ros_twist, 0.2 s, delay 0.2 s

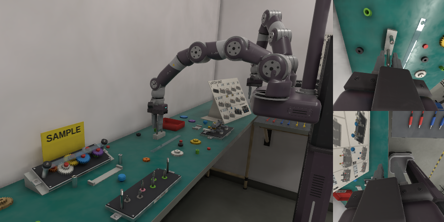R 239 -452 177, 0 0 -100, -98 -18 0, 31. L 587 158 67, -1 0 -100, -100 2 1, 23. Base. Camera -49 1174 450, 48 -84 -24, -86 -51 4

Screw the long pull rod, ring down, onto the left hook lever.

right_twist: {linear: {x: 0.000, y: 0.000, z: 0.000}, angular: {x: 0.00, y: 0.00, z: 0.00}}
right_gripper: {position: 0.031}
left_twist: {linear: {x: 0.000, y: 0.000, z: 0.000}, angular: {x: 0.00, y: 0.00, z: 0.00}}
left_gripper: {position: 0.023}
cmd_vel: {linear: {x: 0.000, y: 0.000}, angular: {z: 0.00}}
